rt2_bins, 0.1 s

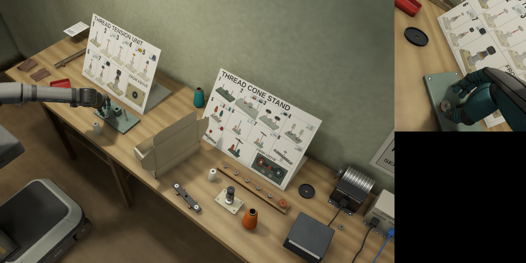R 484 -288 57, 0 0 -100, 87 49 0, 29, tips 12 18 104, 21 59 105, 5 60 105. Base. Camera -24 -1200 1108, 49 40 -78, 63 -78 0

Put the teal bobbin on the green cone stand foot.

0 128 135 140 129 128 127 161 128 127 128 128 129 128 129 128 128 128 128 128
